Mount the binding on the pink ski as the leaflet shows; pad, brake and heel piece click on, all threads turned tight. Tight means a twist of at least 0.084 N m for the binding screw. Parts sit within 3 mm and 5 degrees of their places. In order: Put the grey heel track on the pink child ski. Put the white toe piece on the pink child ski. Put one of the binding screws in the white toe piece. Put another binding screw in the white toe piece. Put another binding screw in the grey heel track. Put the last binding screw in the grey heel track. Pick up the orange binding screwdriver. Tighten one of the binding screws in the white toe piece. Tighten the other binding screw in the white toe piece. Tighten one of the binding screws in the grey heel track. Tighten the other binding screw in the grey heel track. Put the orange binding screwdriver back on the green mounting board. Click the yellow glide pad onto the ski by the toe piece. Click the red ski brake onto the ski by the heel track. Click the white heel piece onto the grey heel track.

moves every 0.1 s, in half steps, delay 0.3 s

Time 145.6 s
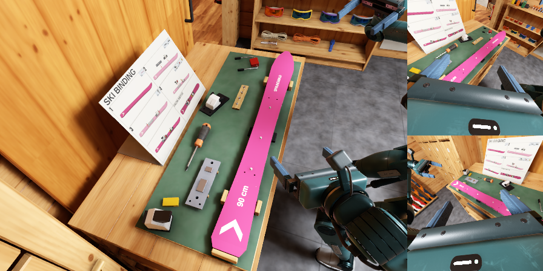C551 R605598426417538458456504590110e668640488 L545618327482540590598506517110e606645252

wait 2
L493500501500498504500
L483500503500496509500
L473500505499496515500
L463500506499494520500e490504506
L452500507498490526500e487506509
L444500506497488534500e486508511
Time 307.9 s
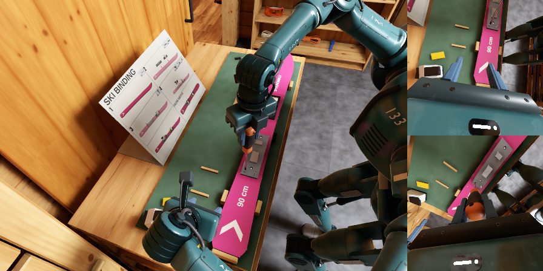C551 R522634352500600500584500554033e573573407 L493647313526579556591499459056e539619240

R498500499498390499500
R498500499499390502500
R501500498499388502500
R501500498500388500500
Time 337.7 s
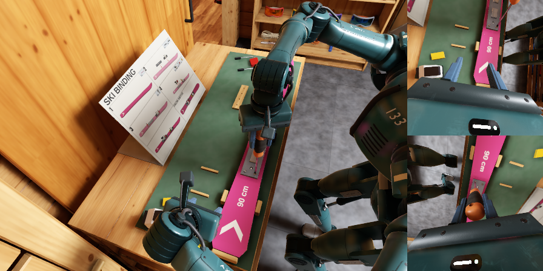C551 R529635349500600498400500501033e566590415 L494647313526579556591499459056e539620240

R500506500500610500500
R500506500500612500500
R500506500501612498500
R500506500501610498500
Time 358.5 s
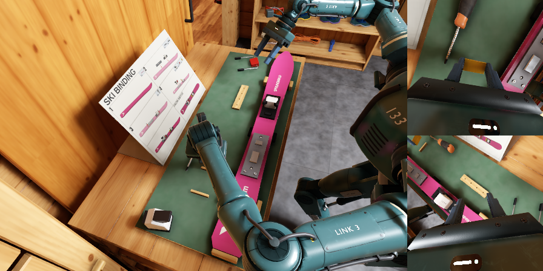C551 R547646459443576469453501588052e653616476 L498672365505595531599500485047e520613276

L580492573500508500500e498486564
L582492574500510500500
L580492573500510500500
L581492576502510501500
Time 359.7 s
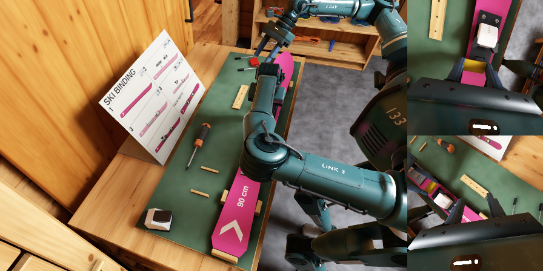C551 R547646459443576469453501588052e653617476 L548668412511595529593500464047e524609321

hold
hold
L500508496
L501516494499500497500
L503518495
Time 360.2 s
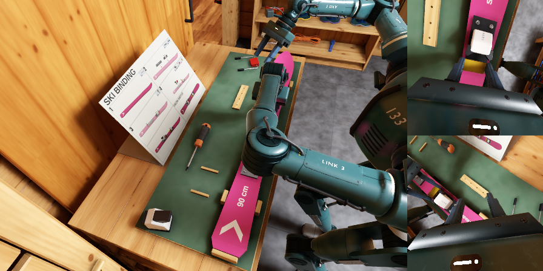C551 R547646459443576469453501588052e653617476 L551670414511595530593501463047e525610325

L501518498500500500500
L500516500
L500518500
L500522500
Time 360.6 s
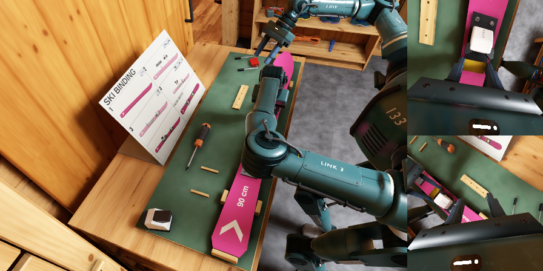C551 R547646459443576469453501588052e653617476 L551672413512595529593499463047e525611324

L500528500
hold
hold
hold
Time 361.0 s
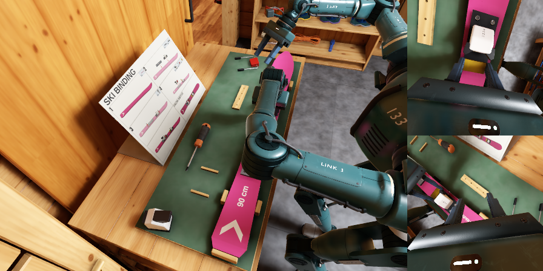C551 R547646459443576469453500588052e653616476 L551674413512595530593500463047e525612324

L498518499
L498510499
L500502500500500500500
L500496500
L500494500
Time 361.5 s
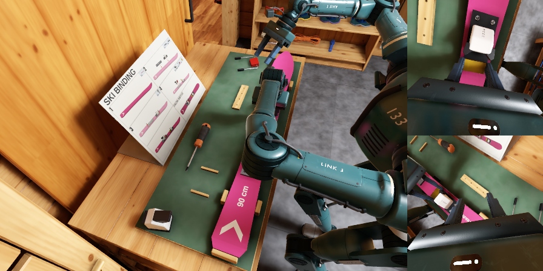C551 R547646459443576469453501588052e653617476 L551674413512595530593500463047e525612324

hold
hold
L500496500
L500500500500500500519
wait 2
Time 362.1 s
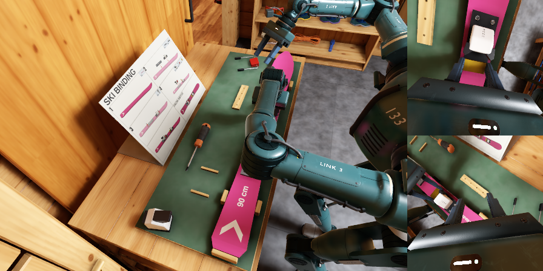C551 R547646459443576469453501588052e653617476 L551674413512595530593500463047e525612324

hold
hold
hold
R500504509500512500508 L494490490500496500500
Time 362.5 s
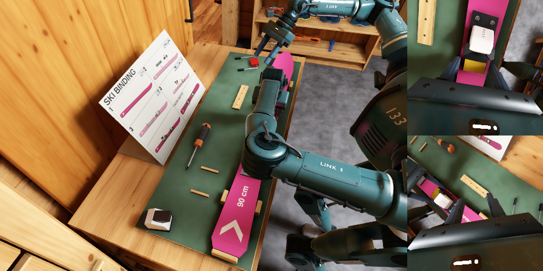C551 R547646459443576469453501588052e653617476 L551674413512595530593500463066e525612324

R497510519500524500500 L487478478502490501500
R497512525500532500500 L472474457505478503500e483470449
R497514530500536500500 L460476440507470504500
R498514530500538500500 L452478430507466504500
R499514529500538500500 L453480428507464504500
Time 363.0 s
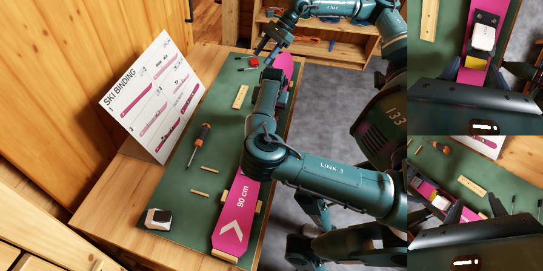C551 R547647461440576474461501592060e654616475 L550671411510595531594501467066e524610322

R499514529500538500500 L453484428507462504500
R500514531500538500500 L453484428506464505500
R500514531500536500500 L453484428506464505500
R500514531501538498500 L451482427507464504500
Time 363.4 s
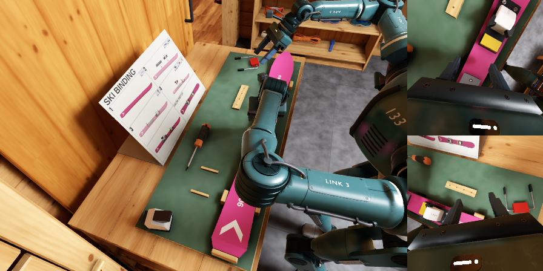C551 R546650467435576491488501599060e656616475 L540667396499593538599505491066e520604304

R499514529503538499500 L453484428507464504500e509486419
R501514530502538501500 L453486428506464505500
R503514530500538500500 L454484426506464505500
R503516530500538500500 L452484425507464504500
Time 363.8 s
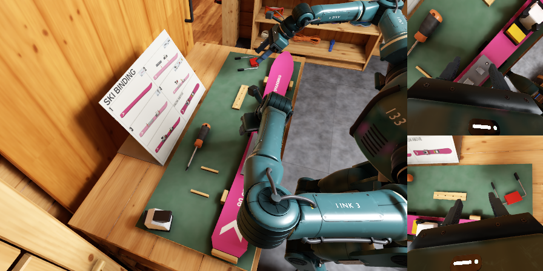C551 R546653474436576510516501599060e656617475 L530663380485590541598508519066e520602286

R501516530500538500500e479500505 L451484424507462504500
R502514528500536500500 L452484425506462505500
R503512530500538500500 L452484425506464505500
R504516529500538500500 L454486426506464505500
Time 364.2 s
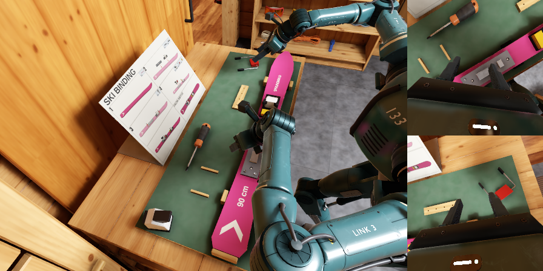C551 R546656481441576528544501590060e653618475 L520659364471587540589509545066e523601269

R504514529500538500500 L453484423506464505500
R505514527501538498500 L455484424507464504500e536506444
R505514527501538498500e465504503 L451482422509462504500e539504448
R504514529500538500500 L453484423508462506500
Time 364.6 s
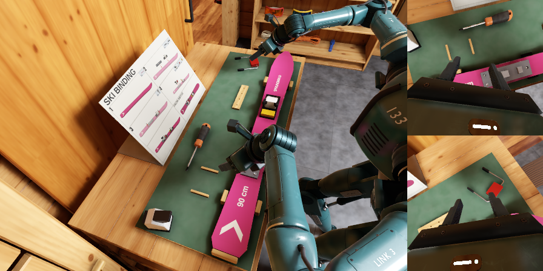C551 R547659487451576543567501574060e648619476 L510656348457583535572509569066e530603254

R504512529502538501500 L454484421506464505500
R505516525500536500500 L456484422507464504500
R505516525500538500500 L454482421507462504500
R506516528500538500500 L455484424506464505500
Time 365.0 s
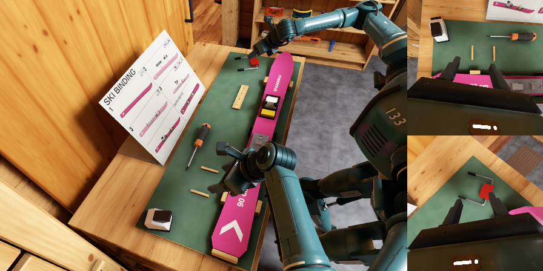C551 R548662493466576555585501552060e641620477 L500652332445580526550506586066e538605242

R505518525501536498500 L464488438504472504500
R506520523501536498500 L475490456504480504500
R505526518500528500500 L487494476504488502500
R503528513500518500500
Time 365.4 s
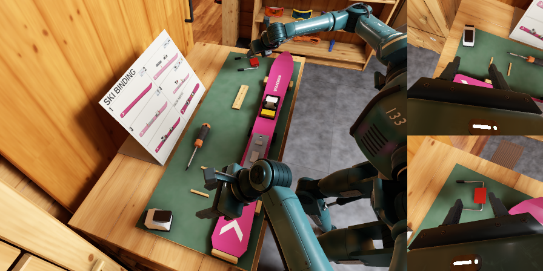C551 R549666499482577562596501526060e633622476 L490648315437577515525502597066e545608234

R502518505500510500500 L500500500
hold
hold
hold
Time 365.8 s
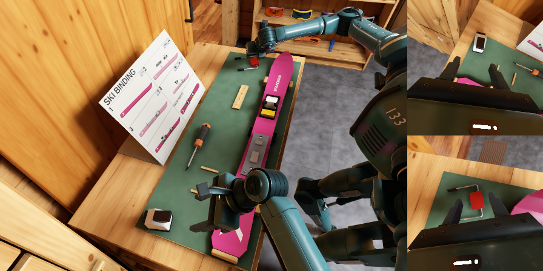C551 R550671503496577564600500506060e627625476 L487647309435575510516500599066e548609232

R501510503502498501500
R499520506
R500528509
R500530509
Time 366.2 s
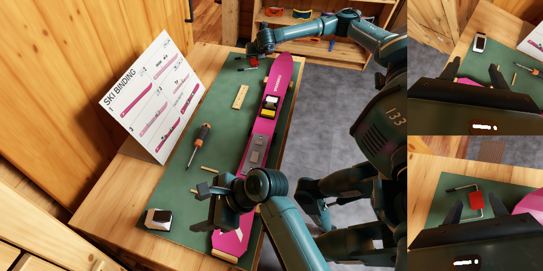C551 R550672503497577564600501504060e626625475 L487647309435575510516500599066e548609232

R500528509
R499522506
R500514504
R499504502
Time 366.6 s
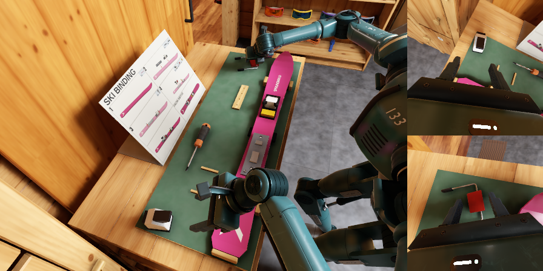C551 R550678505496576565600501504060e626627475 L487647309435575510516500599066e548609232

hold
hold
R500498500500500500460
R500500500500500500460
R500500500500500500460
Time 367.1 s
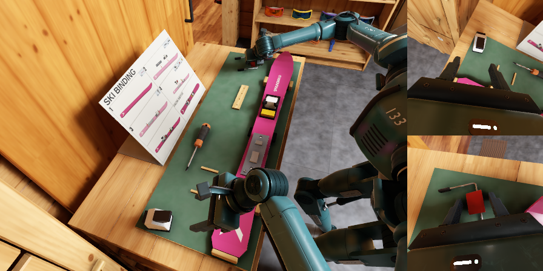C551 R550681506496576565600501504060e626628475 L487647309435575510516500599066e548609232

R500500500500500500460
R500500500500500500462
hold
hold
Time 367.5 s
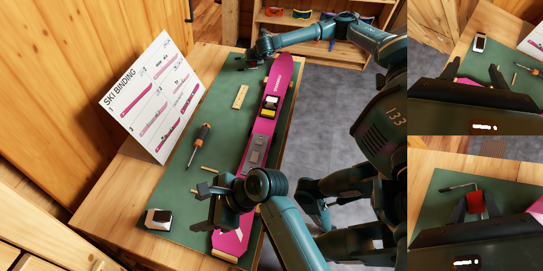C551 R550680506496576565600501504038e626628475 L487647309435575510516500599066e548609232

hold
R500482500
R500462500
R500440496500498500500
R498428486500496500500
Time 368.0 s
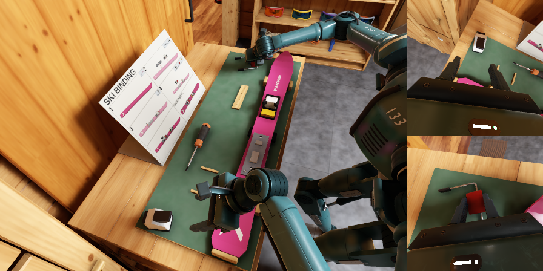C551 R550680506497576565600501504035e626628475 L487647309435575510516500599066e548609232

R494430462500492500500
R491444437500484500500e499478502
R490460417500478500500
R490474408500476500500
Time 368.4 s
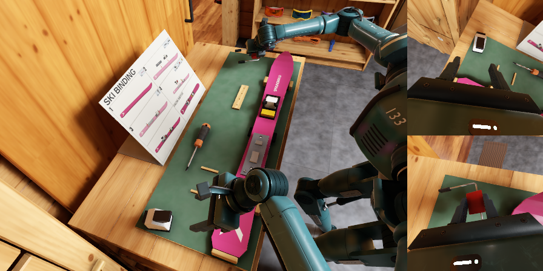C551 R549667504495576565600501507035e627625476 L487647309435575510516500599066e548609232

R485484399500474500500
R484490396498474499500
R484496392499472497500
R485500390500472500500
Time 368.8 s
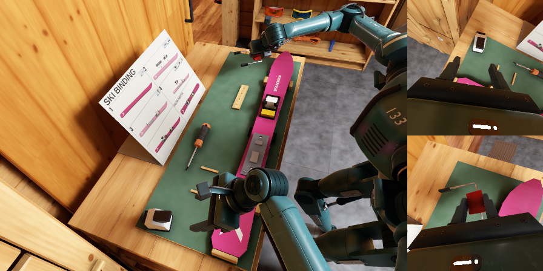C551 R547659485484576563597501523035e627622476 L487647309435575510516500599066e548609232

R486500388500472500500e456504489
R486500388500472500500e449502486
R485500390498472499500e445502484
R486502388498470499500e439494479
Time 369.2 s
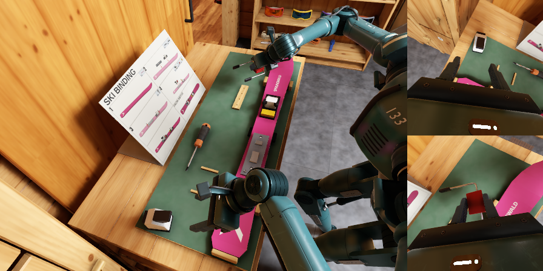C551 R544658462472576559590501543035e621623475 L487647309435575510516500599066e548609232

R485500390500472500500e432470475
R487500391500472500500e430466470
R487502391498472499500e430462465
R486502388498470499500e428458456 Le501500498
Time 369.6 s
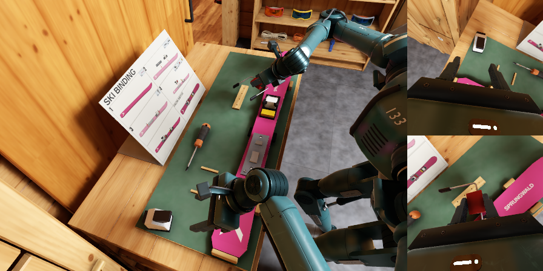C551 R542658438460576551579500561035e609623471 L487647309435575510516500599066e548609232

R488502389500472500500e428464451
R488502389500472500500e427482444 Le501492503
R488506389498472499500e433498438
R488510389498470499500e438504436
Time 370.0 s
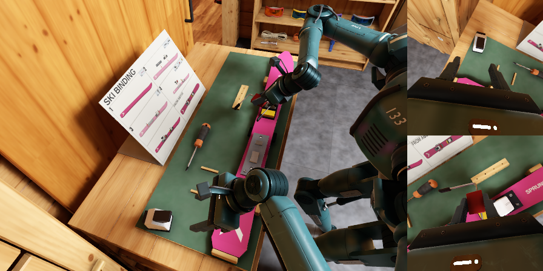C551 R539658414450576542564500577035e593614463 L487647309435575510516500599066e548609232

R489520396500472500500e445510435
R489528410500476500500
R493536443497482501500
R499536479
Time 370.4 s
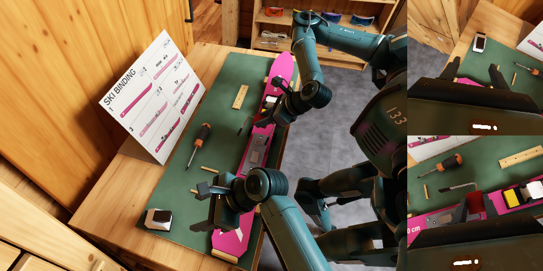C551 R536660390443576530546500589035e578612449 L487647309435575510516500599066e548607232

R501524498
R500508500500500500500
hold
hold
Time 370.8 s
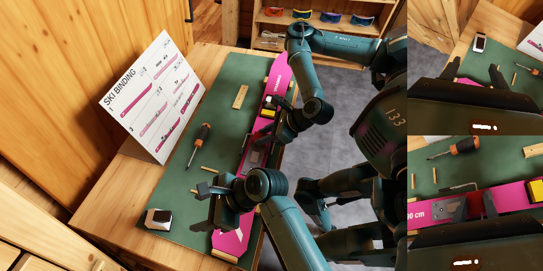C551 R535668380440576524537501593035e572616441 L487647309435575510516500599066e548608232

R498506504
R496514504
R496518503
R499516502
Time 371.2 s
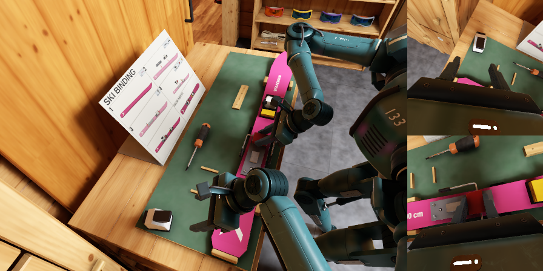C551 R535668380440576524537500593035e572617441 L487647309435575510516500599066e548608232

R500516500
R500516500
R500520500
R499524502
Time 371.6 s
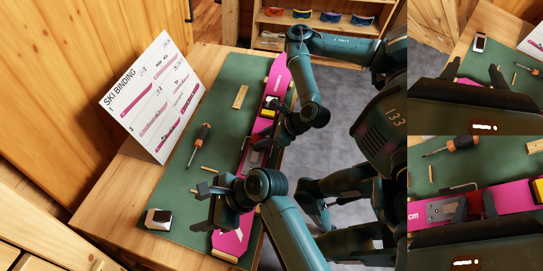C551 R534672380440576524537500593035e573619441 L487647309435575510516500599066e548608232

R499524502
hold
R499524502498500495500
hold
hold
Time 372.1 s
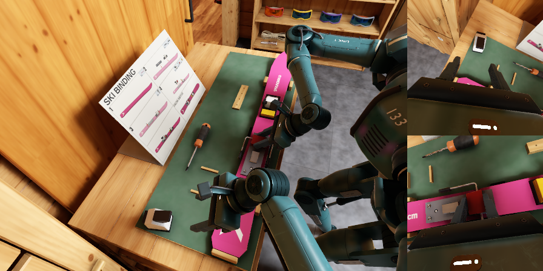C551 R534672380438575524537501593035e573620441 L487647309435575510516500599066e548608232

R499516502500500496500
R499510502499500497500
R499502502
R501496503500500500500
R501494503
R500494500 L500500500
